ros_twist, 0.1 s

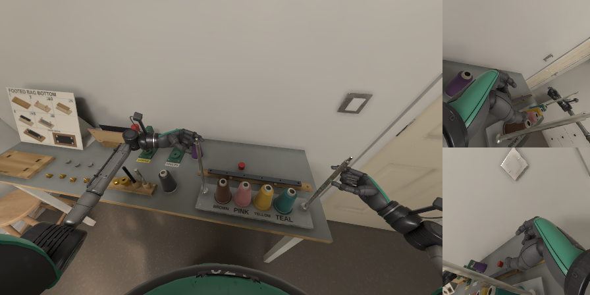R 407 -368 167, 40 91 -9, 91 -41 -4, 39, tips 15 10 124, 15 85 125, 6 43 74, -10 40 66, -21 39 60. L 480 129 213, -39 -91 -17, -92 37 12, 44, tips 15 -6 125, 15 -85 125, 6 -44 74, -10 -40 66, -21 -39 60. Base. Head 4 44. Camera 91 5 596, 71 5 -71, 7 -100 0

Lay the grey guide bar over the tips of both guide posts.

right_twist: {linear: {x: 0.059, y: 0.034, z: -0.093}, angular: {x: -0.59, y: 0.18, z: 0.20}}
right_gripper: {position: 0.021}
right_thumb: {thumb_x: 0.010, thumb_y: 0.135, thumb_z: -0.019}
right_index: {index_x: 0.010, index_y: -0.134, index_z: -0.008}
right_middle: {middle_x: 0.002, middle_y: -0.005, middle_z: -0.021}
right_ring: {ring_x: 0.001, ring_y: 0.010, ring_z: -0.020}
right_little: {little_x: -0.004, little_y: 0.000, little_z: -0.018}
left_twist: {linear: {x: 0.029, y: -0.019, z: -0.103}, angular: {x: 0.63, y: -0.41, z: 0.02}}
left_gripper: {position: 0.032}
left_thumb: {thumb_x: 0.000, thumb_y: 0.000, thumb_z: 0.000}
left_index: {index_x: 0.000, index_y: 0.021, index_z: 0.003}
left_middle: {middle_x: 0.000, middle_y: 0.000, middle_z: 0.000}
left_ring: {ring_x: 0.000, ring_y: 0.000, ring_z: 0.000}
left_little: {little_x: 0.000, little_y: 0.000, little_z: 0.000}
cmd_vel: {linear: {x: 0.000, y: 0.000}, angular: {z: 0.00}}
head: {pan: 0.00, tilt: 0.00}
